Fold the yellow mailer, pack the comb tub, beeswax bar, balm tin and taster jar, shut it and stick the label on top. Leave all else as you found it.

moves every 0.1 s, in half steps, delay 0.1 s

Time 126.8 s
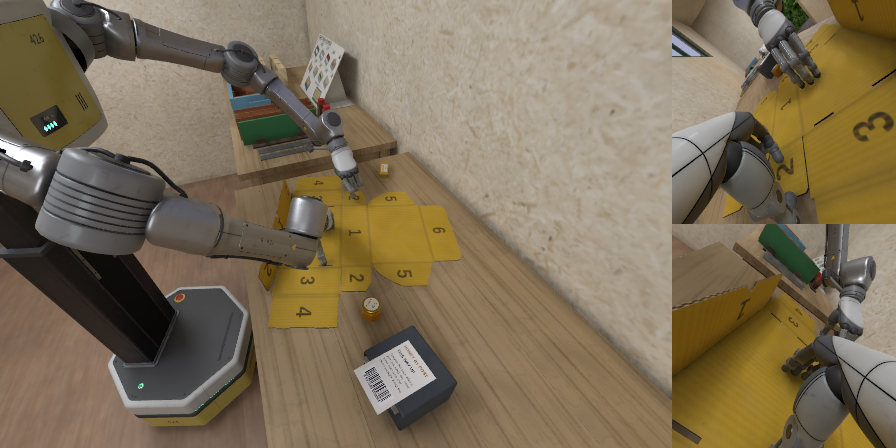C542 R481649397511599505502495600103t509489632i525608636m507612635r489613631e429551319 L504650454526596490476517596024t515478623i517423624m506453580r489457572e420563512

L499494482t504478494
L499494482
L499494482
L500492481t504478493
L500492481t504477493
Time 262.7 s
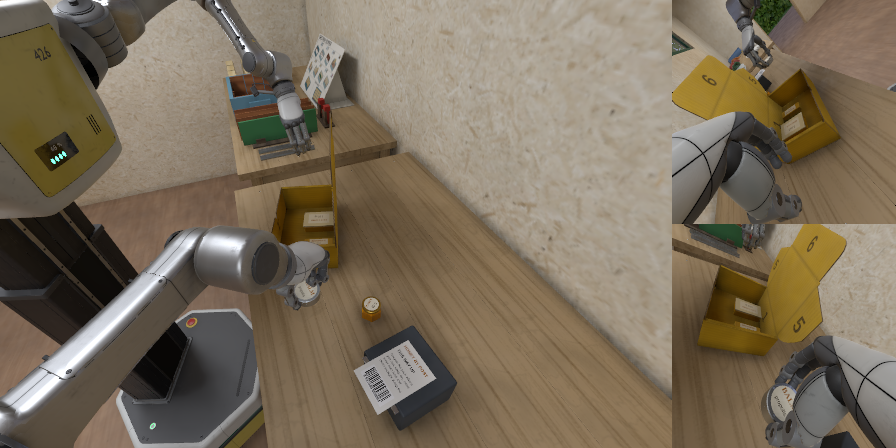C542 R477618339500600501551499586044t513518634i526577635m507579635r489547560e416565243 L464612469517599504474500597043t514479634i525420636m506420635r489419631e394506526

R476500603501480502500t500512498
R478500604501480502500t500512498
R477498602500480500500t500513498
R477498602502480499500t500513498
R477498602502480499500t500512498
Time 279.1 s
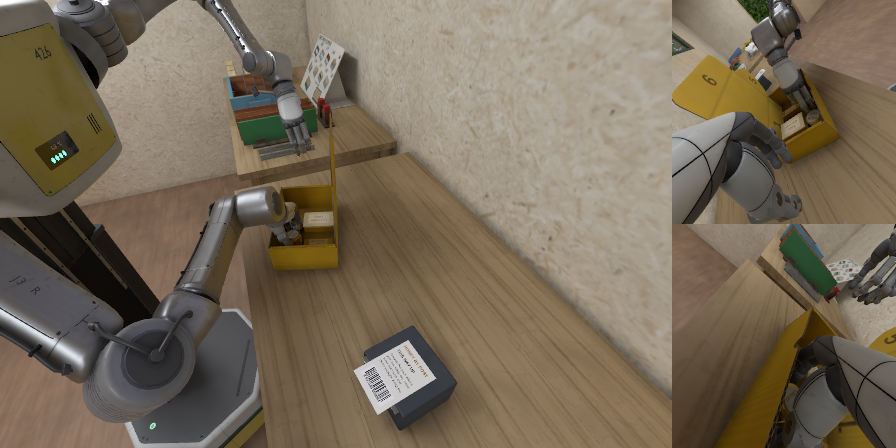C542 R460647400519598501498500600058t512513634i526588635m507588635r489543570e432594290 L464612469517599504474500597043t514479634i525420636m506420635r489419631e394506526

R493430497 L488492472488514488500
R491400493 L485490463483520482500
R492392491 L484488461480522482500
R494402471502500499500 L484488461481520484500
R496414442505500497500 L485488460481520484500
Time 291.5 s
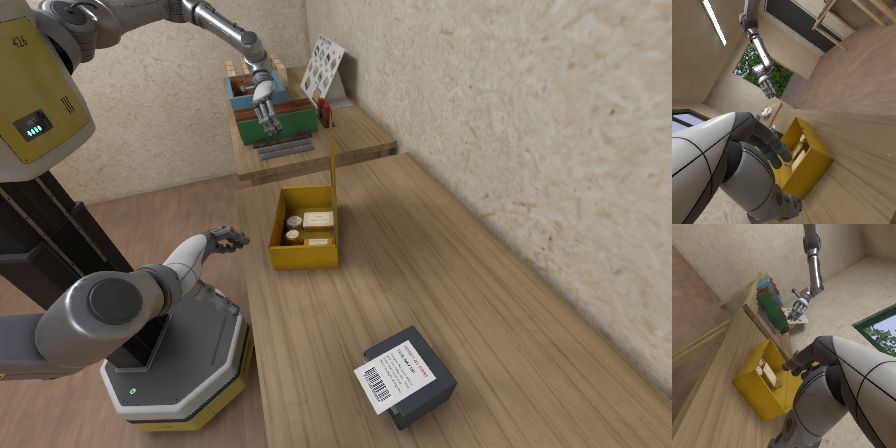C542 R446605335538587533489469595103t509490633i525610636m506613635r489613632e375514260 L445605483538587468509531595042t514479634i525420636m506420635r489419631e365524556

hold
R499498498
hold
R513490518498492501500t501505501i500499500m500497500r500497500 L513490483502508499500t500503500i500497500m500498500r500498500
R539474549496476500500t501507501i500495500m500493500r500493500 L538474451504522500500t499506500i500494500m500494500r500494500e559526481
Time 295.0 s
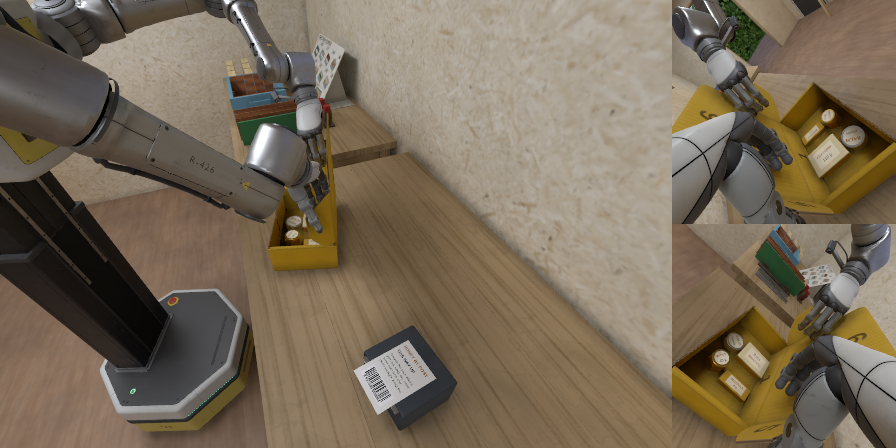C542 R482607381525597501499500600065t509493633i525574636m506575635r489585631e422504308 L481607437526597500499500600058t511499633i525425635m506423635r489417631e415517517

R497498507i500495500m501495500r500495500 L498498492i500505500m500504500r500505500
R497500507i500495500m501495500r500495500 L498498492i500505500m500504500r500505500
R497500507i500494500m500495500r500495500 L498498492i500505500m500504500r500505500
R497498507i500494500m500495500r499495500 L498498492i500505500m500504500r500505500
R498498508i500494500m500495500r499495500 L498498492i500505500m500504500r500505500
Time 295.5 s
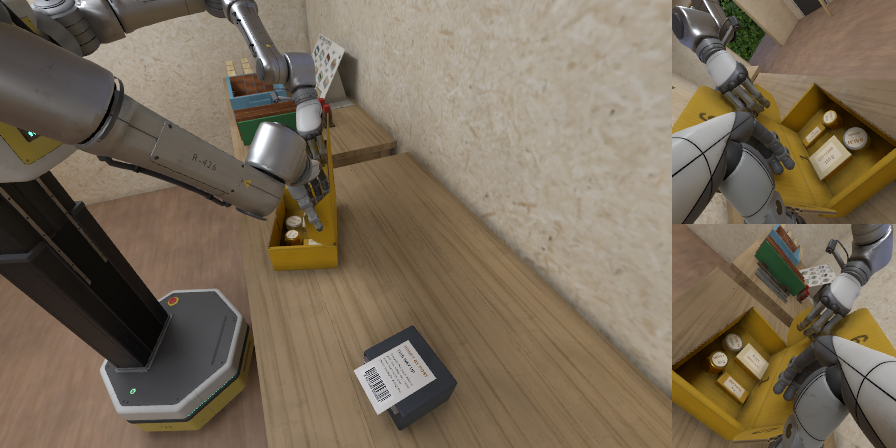C542 R482607383525597500499500600057t509493633i525566636m507566636r489577631e422504309 L481607436526597500499500600051t511498634i525433635m506430635r489425631e416516517

R498498508i500494500m500495500r500495500 L498500492i500505500m500504500r500505500
R498498508i500494500m500494500r500495500 L498500492i500505500m500504500r500505500
R497498507i500494500m500494500r500495500 L498498492i500505500m500504500r500505500
R497498507m500494500r500495500 L497498490i500506500m500504500r500505500
R498498508t500509502i499497498m500499499r500493500 L497498490m500504500r500505500
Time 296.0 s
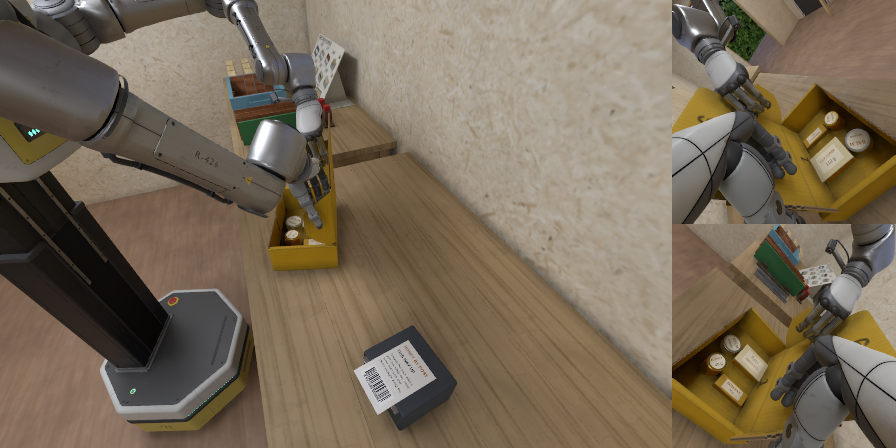C542 R482607385525597500499500600047t509493633i525556636m507557636r489568631e423504310 L482607434526597500499500600043t511498633i525442636m506437635r489434631e417516515

R497500507t501516502i499495497m500499498r500491500 L498498492m500504500r500505500
R498500504t501521502i499493496m500499498r500490500 Lm500504500r500505500
Rt500517501r500490500 L499500498m500504500r500506500
Rt500512500i499495499m499497499r500492500 Lm500504500r500505500
Rt501518497i499494499m499491499 Lt501491501i499504499m500500499r500507500
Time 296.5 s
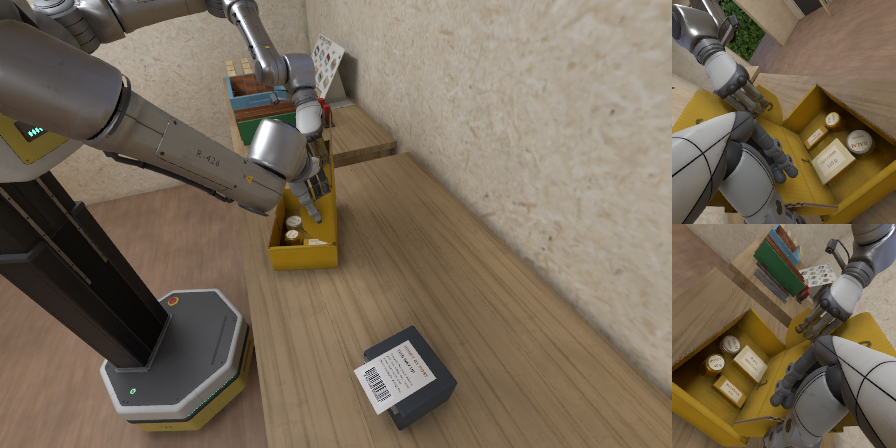C542 R482607385525597501499500600023t512512635i523548632m507555633r489555632e423504311 L482607433526597500499500600038t511498633i525445636m506443635r489442632e417516515

Rt501518497 Lt501484500i498507497m500500498
Rt501516497 Lt501479500i498509496m500501498
Rt500512498 Lt500484499m500502499
Rt500510498 Lt501481498i499506498m500509500
Rt500509498 Lt501483498m500510500
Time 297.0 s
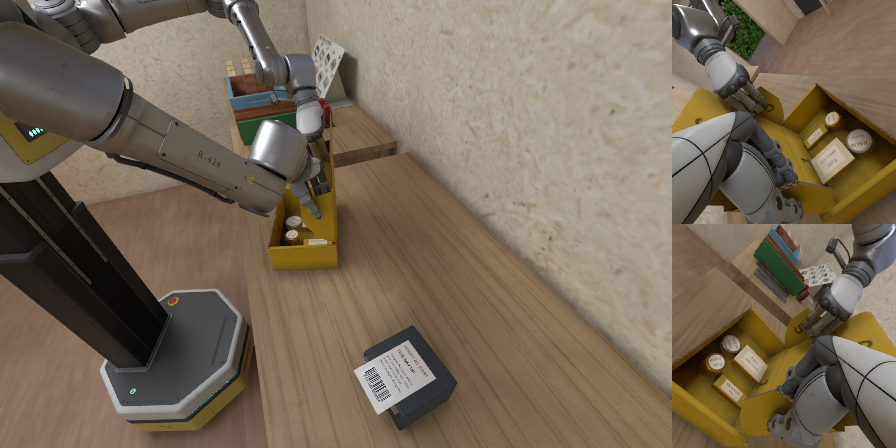C542 R482607385525597500499500600002t515525633i523543631m506546633r489552632e423504311 L482607433526597500499500600017t513483634i523454632m506445633r489448632e417516515

Rt500509498 Lt501485497
Rt500509498 Lt500487497
Rt500508498 Lt500489498
Rt500508498 Lt500489498
Rt500508498i499498499 Lt500489498i500502499
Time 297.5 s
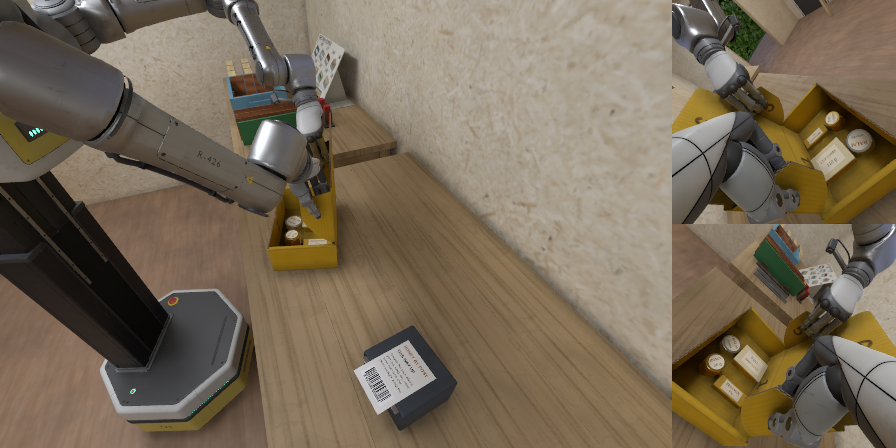C542 R482607385525597500499500600002t515527633i523543631m506546633r489552632e423504311 L482607433526597500499500600002t515473633i522457631m506454633r489448632e417516515

Rt500508498 Lt500489498
Rt500508498 Lt500489498
Rt500508498 Lt500489498
Rt499508498 Lt500489498
Rt499508498 Lt500489498
Rt499508498 Lt500489498
Rt499508498 Lt500489498
Rt499508498 Lt501489497i498503498
Rt499508498 Lt501489497
R490498503499500494500t499508498 L493500497501500495500t501489497i499504498
R481502507499500487500t499508498 L483504494501500486500t500490498
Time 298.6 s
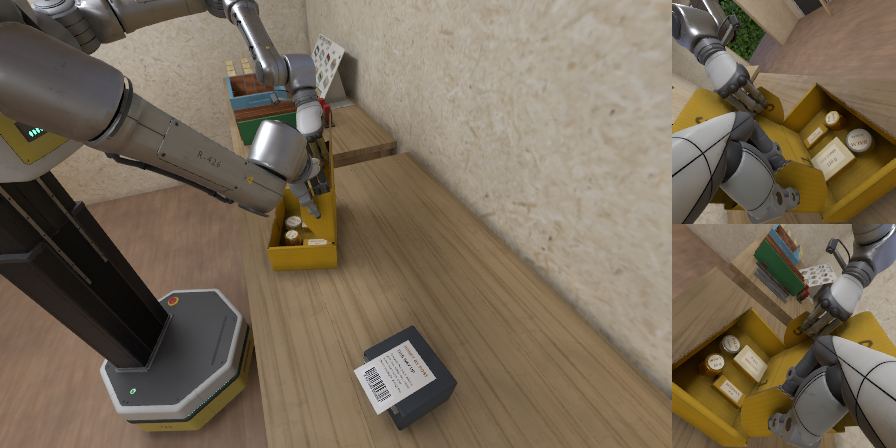C542 R482607385526597500499500600002t515526633i522543631m506546633r489552632e423504311 L482607433526596501499500600001t515472633i522456632m506454633r489448632e417516515

R473504509499500479500t499508498 L473506490499500479500t500491498
R469508507501498474500t499509498 L465510488499502475500t501490498
R467512503501498471500t499509498 L459516490499502471500t501489498
R467516503502500468500t499510498 L463520497498502469500t501488497i498502499
R469520502501500467500t499510498 L468520498497500467500t501487497
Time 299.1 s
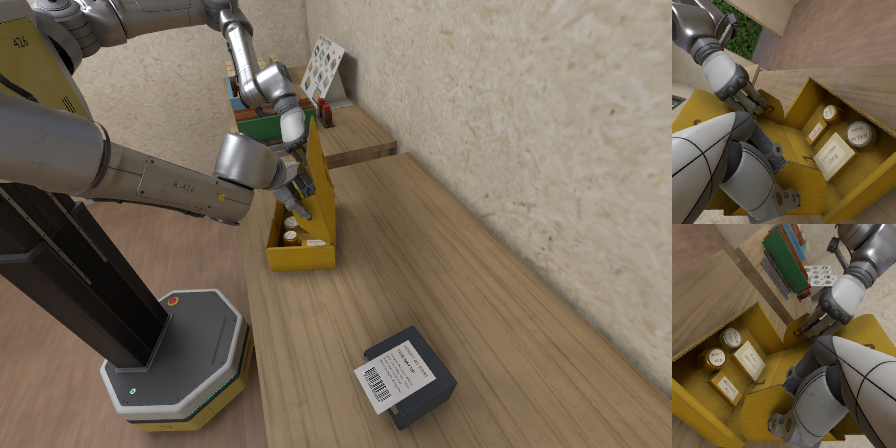C542 R476610386546589500499500600003t515525633i522543631m506546633r489552632e420513300 L476609432547588501499499600002t515474634i524457631m506454633r489448632e412526523

R469522500501498467500t499510498 L470522497498500466500t501488497i498503499
R472522500501498467500t499510498 L472524496500500465500t501489497i499504498
R473526498500500465500t499510498 L471528499500500465500t501489498
R472530496499500463500t499510498 L472532503499502463500
R473534490501498462500t499509498 L473534509498502462500t502486497i499501500
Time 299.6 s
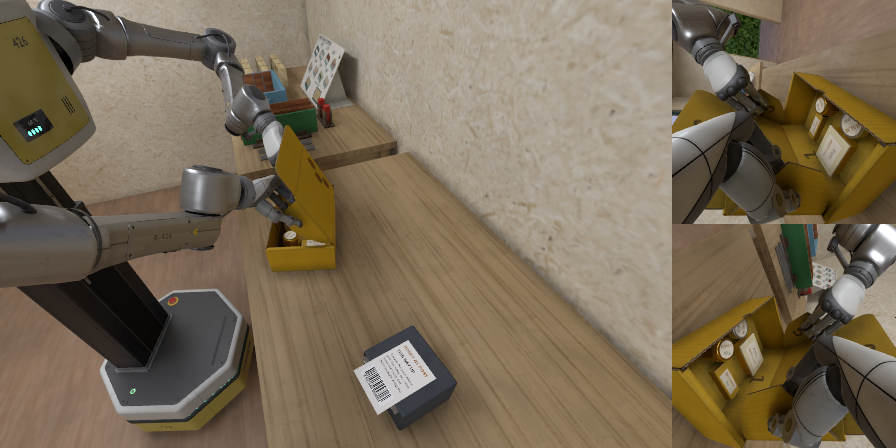C542 R470615386571570500500501600003t515526633i522543631m506546633r489552632e412534289 L469615432571570501499500600002t515474634i523458631m506454633r489448632e398556532

R476536487501498462500t499509498 L478536513500500461500t502486497
R483526487501500471500t499508498 L484528512501498471500t502488497i499502499
R492514495t499508499 L491514505501500486500t501491498i499504498
R497504499t499507499e499506503 Lt501492498i499505497
Rt499507499i499497499
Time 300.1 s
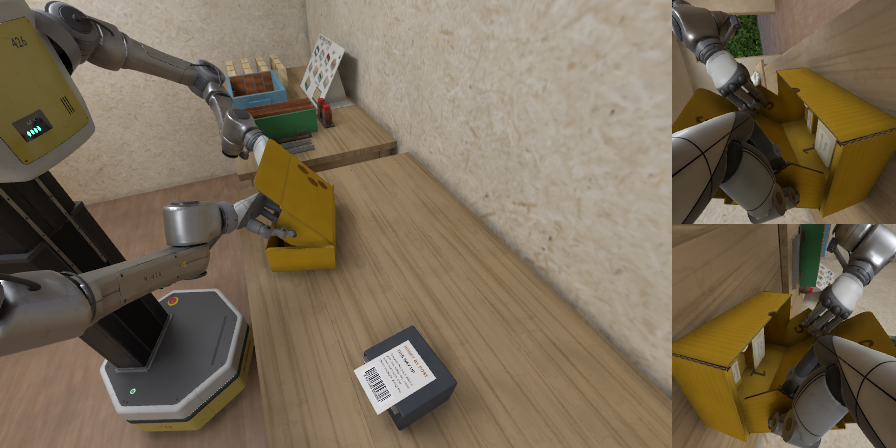C542 R466620384585552500500500600001t515527633i522543631m506546633r489552632e403555283 L466620434586552501499500600000t515471633i523456632m506454633r489448632e381579533

Rt499506499 Lt501491498i498504498
Rt498506498
Rt498506499 Lt501491498
Rt499503499i500499499 Lt501491498
Rt500500501i500501500 Lt501491498
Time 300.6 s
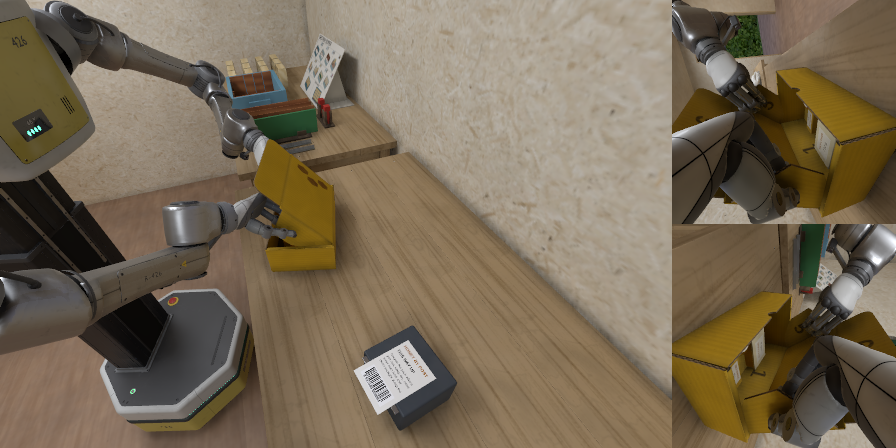C542 R466620384585552500499500600001t515527633i522542631m506546633r489552632e403554284 L466620434586551501499500600000t515472633i521457631m506454633r489448632e380579533

Rt500499500m500501500r500501500 Lt501491498
Lt501491498
Rt500500499i500502500m500502500r500502500 Lt501491498
R498498501t500500499i500502500m500502500r500502500 Lt500491498
Rt499496500i501508502m500507501r500506500 Lt500491498
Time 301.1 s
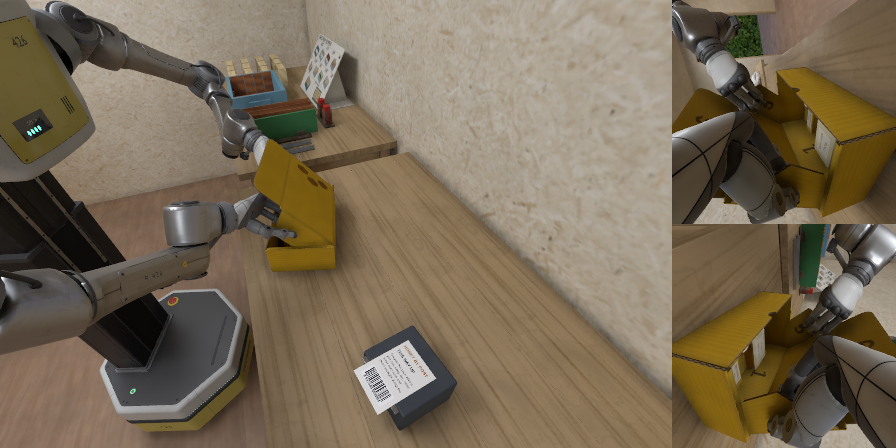C542 R466620384585552501499500600005t514524633i522544631m506548632r489553632e403554284 L466620434586551501499500600000t515472633i521457631m506454633r489448632e380579533

Rt499494501i502516503m500514502r500508500 Lt500491498
R497498499499500498500t499493501i502521503m500515501r500516500 Lt500491498
Rt500498501i502520503m501517502r500512500 Lt500491498
Rt500501500m501513501r500510500 Lt500491498
Rt501503500i501506501r500506500 Lt500491498
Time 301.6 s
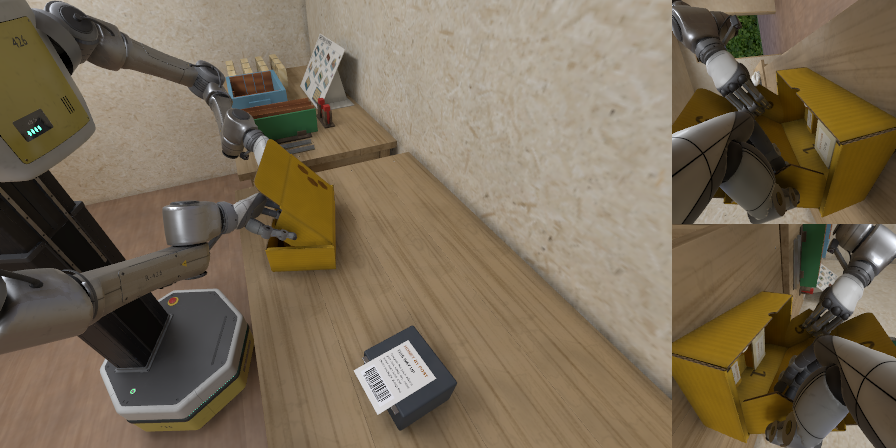C542 R466620384586552500499500600036t513518634i524571635m506571635r488571631e403554284 L466620434586551501499500600000t515472633i521457631m506454633r489448632e380579533

R497498490t501503500i500503500 Lt500491498
R492498475t501503501 Lt499491498
R472488473500500504500t500503501i500501500 Lt499491498
R446472484501500513500t501503500 Lt499491498
R431460497500500516500t501503500e501444483 Lt499491498
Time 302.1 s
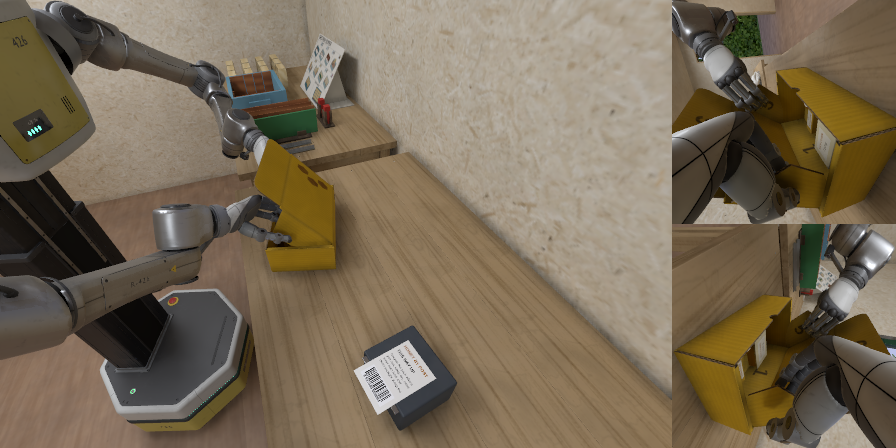C542 R462619379584554501499500600035t514523635i525574636m507574635r488574631e400552280 L466620434586551501499500600000t515472633i521457631m506454633r489448632e380579533

R428458501499500517500t501503500 Lt499491498i500505498
R446470492499500514500t500503500 Lt499491498
R474486480t500501500i500501500m500501501r500501500 Lt499491498
R494496459t500497500i500505500m500505501r500505500 Lt499491498i500504498
R500498434t499493500i500508500m500508500r500508500 Lt498491498
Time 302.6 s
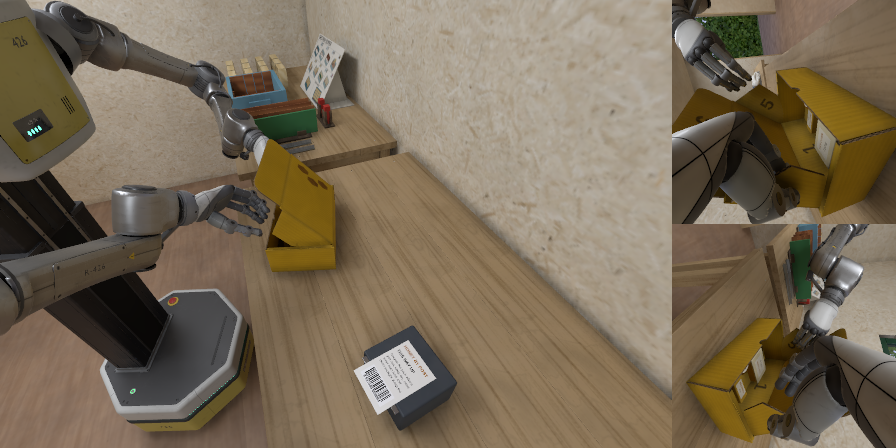C542 R449612375578563501499500600034t514526634i525576636m507576636r488576632e396540273 L466620434586551501499500600000t515472633i522458631m506454633r489448632e381579533

R498500419t499491500i500510500m500510500r500510500 Lt498491498i500503499
R499500417t500497500i500503500m500504500r500503500e433484454 Lt498490498i499501499
R502488441503508505500i500499500m500499500r500499500 Lt499490498
R506468475505520513500t500498500i500501500m500501500r500501500 Lt499491498i498502499
R518456499506526517500t499494500i500506500m500505500r500506500 Lt498492498i498505498
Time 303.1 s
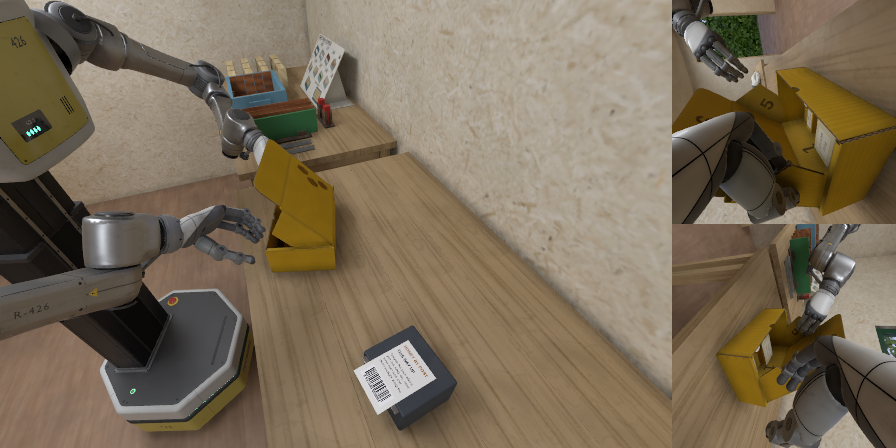C542 R449610358576565499503498600046t513520634i525582636m507582636r488583632e383536264 L466620434586551501499500600000t515471633i523456632m506454633r489448632e380579533

R533454504507528519500t499491500i500509500m500509500r500509500 Lt498492498
R538454505507530519500t498490500i500510500m500510500r500510500 Lt498492498
R532454507509530518500t498490500i500510500m500511500r500510500 Lt498492498
R521454508509528518500t498489500i500511500m500511500r500511500 Lt498492498
R515454510509528518500t498489500i500511500m500511500r500511500e529448525 Lt498492498
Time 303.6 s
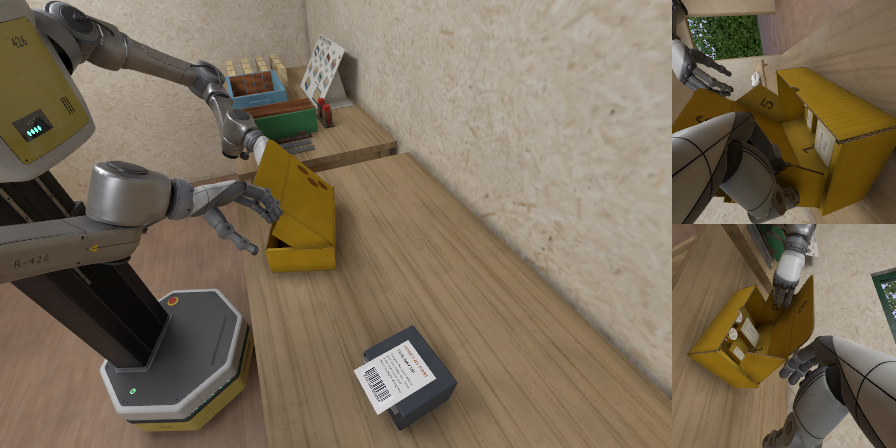C542 R457599358560578485531494595075t511506635i525597636m507597636r488597632e390523268 L466620434586551501499500600000t515471633i522457632m506454633r489448632e381579532

R510454513507528519500t498489499i500510499m500510499r500511500 Lt498492498
R505452513507528519500t499490498i500509499m500510499r500510499 Lt498492498
R498454513509530518500t499494499i500507499m500507500 Lt498492498
R494456513509530518500 Lt498492498
R491458517507528519500 Lt498492498
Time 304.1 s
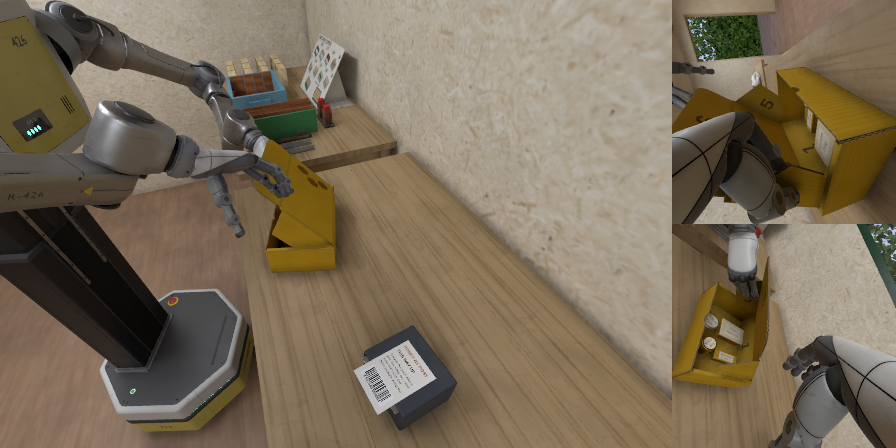C542 R458587361540589479556495583103t509490633i525612635m507612635r488612631e396510273 L466620434586551501499500600000t515471633i522457632m506454633r489448632e380579532

R487462522507528519500 Lt498492498
R484466531508528516500 Lt498492498
R482470544511528514500 Lt498492498i499505497
R480476561512530512500e544482550 Lt498492498
R479488578512532509500e559490567 Lt498492498
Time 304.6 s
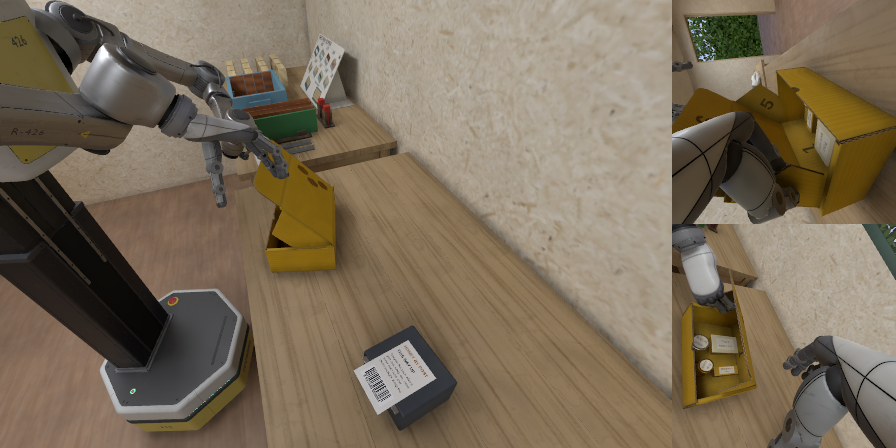C542 R453578371517596480579499562103t509490633i525613635m507613635r488613631e404500284 L466620434586551501499500600000t515472633i520457631m506454633r489448632e380579532

R475494587514530508500 Lt498492498i501505498
R470498586516530507500 Lt498491498
R466500579516530507500 Lt497491498
R467500573514530508500e547510574 L498500501t497492498
R478502572514530508500e542508575 Lt497493499i501506497
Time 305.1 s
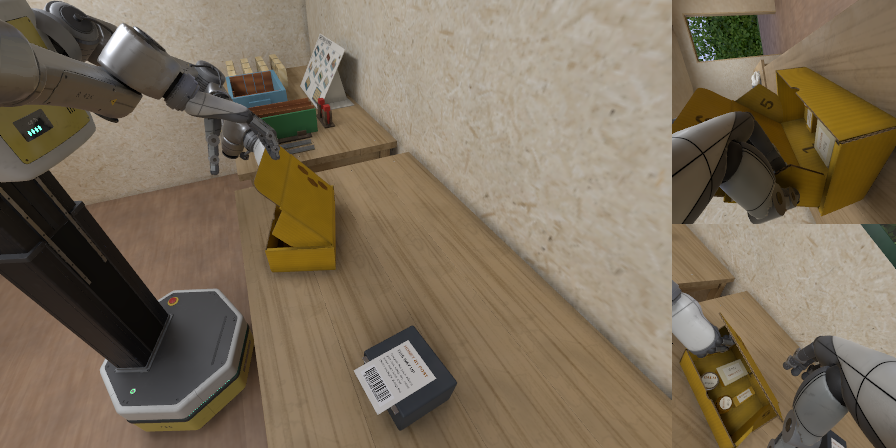C542 R445578394505599490593499536103t509490633i525613635m507613635r488613631e419502304 L466620434586551501499500600000t515471633i520457631m506454633r489448632e380579532

R490504573516530507500e538512575 Lt497493498
R492516568513526506500 Lt496492498
R486536555509520504500 Lt496492498
R480546533505512501500 Lt496493498
R478542513503504501500 Lt496493498
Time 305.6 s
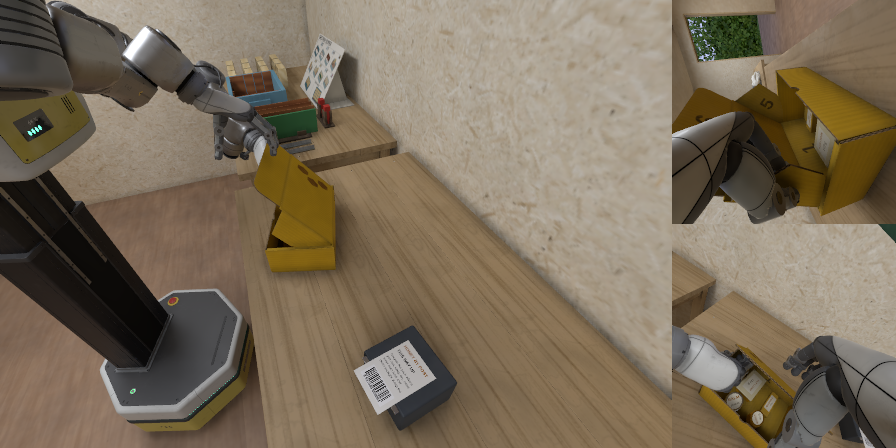C542 R442584410499600499599501516103t509490633i525613635m507613635r488613631e427507319 L466620434586551501499500600000t515471633i521456632m506454633r489448632e380579532

R482528501 Lt496493498i500507496
R489512497 Lt496493498
R496502498 Lt495493498
Lt495493498
Lt495493499
Ri500499501 Lt498497500i500503499
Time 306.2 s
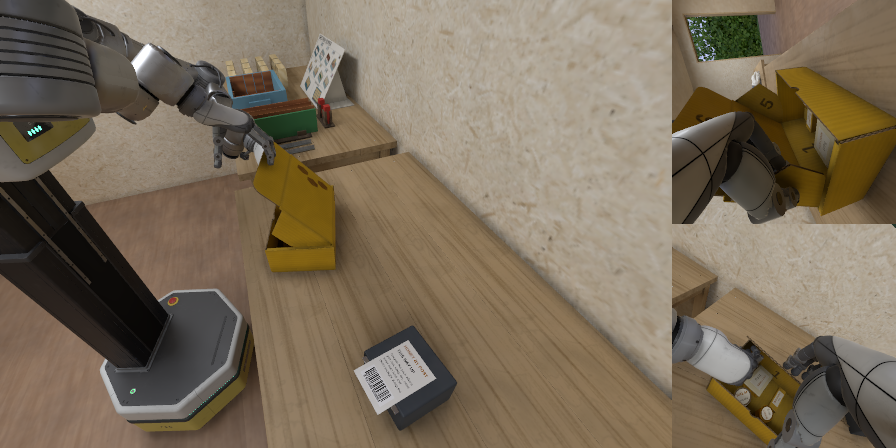C542 R440589411498600500599502515103t509490633i525613634m507613635r488613631e429513322 L466620434586551501499500600000t515471633i521456631m506454633r489448632e380579532

Lt500500499i499500500
Lt500501500i500499500m500499500r500499500
Li500497501
Lt500501500i500498500m500498500r500498500
Li500494501m500498500r500498500
Ri500501500 Lt499505500i500490501m501493501r500494500
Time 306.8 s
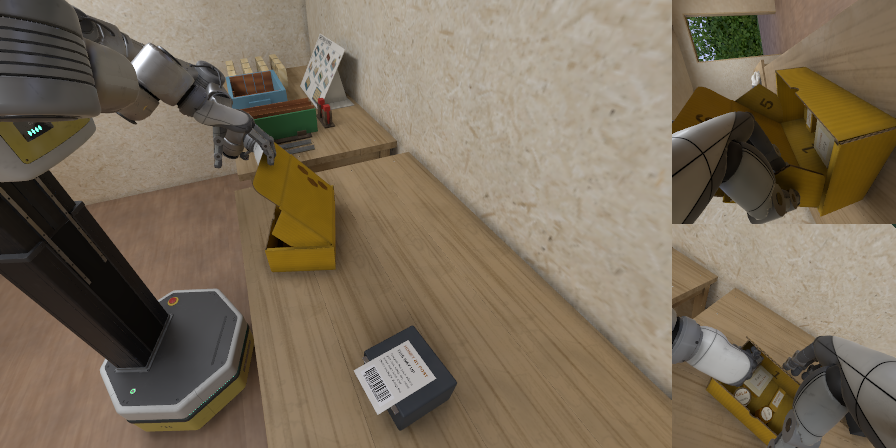C542 R440589411498600500599502515103t509490633i525611635m507613635r488613631e429513322 L466620434586552501499500600003t515473633i521456632m506452633r489447632e380579532

Lt499507500i501478501m501487501r500488500
Ri500501500 Lt499507501i503473501m500482502r500484500
Lt499503501i502481502m500482501r500491499
Li502491502m500490500r500491500
Lt500498500m500494500
